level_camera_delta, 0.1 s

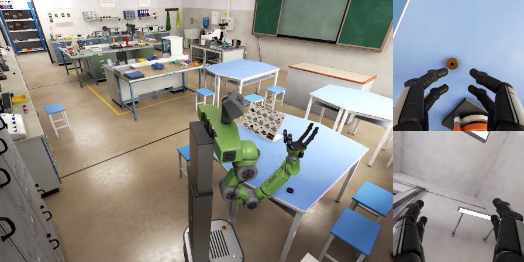R 505 539 906, -7 -99 -10, -96 9 -28, 126, tips 18 -74 147, 18 74 147, -18 74 147, -18 -74 147. L 342 1173 1846, 0 100 0, 96 0 -27, 40, tips 18 28 146, 18 -28 146, -18 -28 146, -18 28 147. Base. Camera 1233, 0 51 86, 100 0 0

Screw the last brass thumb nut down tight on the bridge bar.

R500500500500500500500t500500500i500500500m500500500r500500500 L498504501500500500501t500500500i500499500m500500500r500500500 B500500500
